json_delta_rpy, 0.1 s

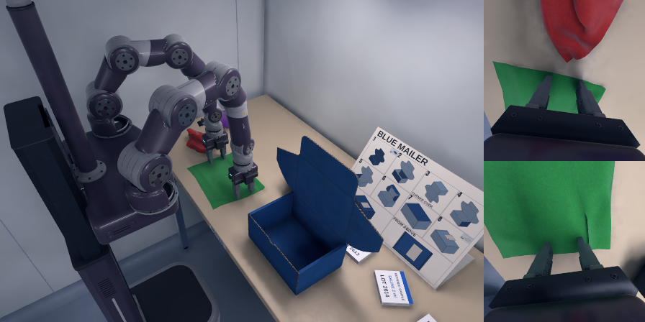R 399 -93 15, 0 0 -100, 100 -3 0, 48. L 408 130 15, -1 0 -100, 100 -4 -1, 48. Base. Camera -64 -870 951, 38 65 -66, 85 -53 -3

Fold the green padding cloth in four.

{"right": {"position": {"x": 0.0, "y": -0.3, "z": -1.2}}, "left": {"position": {"x": 0.2, "y": -0.3, "z": -1.2}}}
